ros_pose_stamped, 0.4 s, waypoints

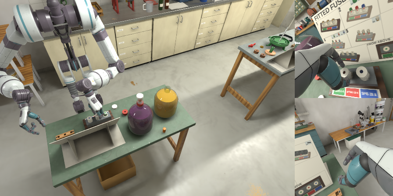R 543 -345 165, 46 47 -75, 72 -70 0, 24, tips 21 27 153, 22 89 155, 8 54 93. L 544 30 97, 0 -2 -100, -91 -41 1, 24, tips 22 -27 153, 23 -88 155, 9 -55 93. Base. Camera 1442 -16 1185, -60 31 -74, 45 89 1
right_pose: {position: {x: 0.5430, y: -0.3452, z: 0.1651}, orientation: {x: -0.862, y: -0.365, z: -0.326, w: 0.135}}
right_gripper: {position: 0.0239}
right_thumb: {thumb_x: 0.0210, thumb_y: 0.0274, thumb_z: 0.1532}
right_index: {index_x: 0.0222, index_y: 0.0894, index_z: 0.1548}
right_middle: {middle_x: 0.0083, middle_y: 0.0541, middle_z: 0.0925}
left_pose: {position: {x: 0.5443, y: 0.0302, z: 0.0972}, orientation: {x: 0.838, y: -0.545, z: 0.006, w: 0.009}}
left_gripper: {position: 0.0237}
left_thumb: {thumb_x: 0.0217, thumb_y: -0.0273, thumb_z: 0.1527}
left_index: {index_x: 0.0226, index_y: -0.0881, index_z: 0.1545}
left_middle: {middle_x: 0.0090, middle_y: -0.0546, middle_z: 0.0927}
base: {forward: 0.0000, left: 0.0000, turn_left: 0.000}

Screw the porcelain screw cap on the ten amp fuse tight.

right_pose: {position: {x: 0.5428, y: -0.3451, z: 0.1640}, orientation: {x: -0.862, y: -0.365, z: -0.325, w: 0.136}}
right_gripper: {position: 0.0243}
right_thumb: {thumb_x: 0.0207, thumb_y: 0.0268, thumb_z: 0.1531}
right_index: {index_x: 0.0220, index_y: 0.0891, index_z: 0.1548}
right_middle: {middle_x: 0.0083, middle_y: 0.0542, middle_z: 0.0928}
left_pose: {position: {x: 0.5416, y: 0.0291, z: 0.0959}, orientation: {x: 0.949, y: -0.315, z: -0.001, w: -0.001}}
left_gripper: {position: 0.0231}
left_thumb: {thumb_x: 0.0218, thumb_y: -0.0274, thumb_z: 0.1527}
left_index: {index_x: 0.0226, index_y: -0.0880, index_z: 0.1545}
left_middle: {middle_x: 0.0089, middle_y: -0.0539, middle_z: 0.0920}
base: {forward: -0.0001, left: 0.0001, turn_left: 0.000}
